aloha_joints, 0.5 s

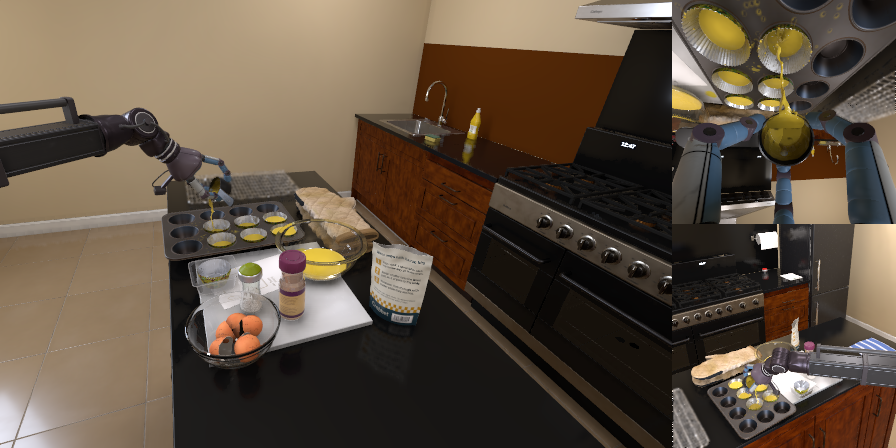R joints -89 165 153 -25 -53 -22, 150 905 1082, 35 59 -73, -56 75 34, 52, tips 0 -32 146, 31 17 146, -31 17 146. Torso joints 781. Camera 756 184 1463, -30 84 -46, 93 37 7
[-1.551, 0.165, 0.153, -0.432, -0.926, -0.392, 0.37, 0.000, -0.032, 0.146, 0.031, 0.017, 0.146, -0.031, 0.017, 0.146, 0.781]

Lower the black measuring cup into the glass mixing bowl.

[-1.559, 0.159, 0.147, -0.491, -0.874, -0.348, 0.26, 0.000, -0.024, 0.144, 0.019, 0.011, 0.143, -0.019, 0.011, 0.143, 0.782]
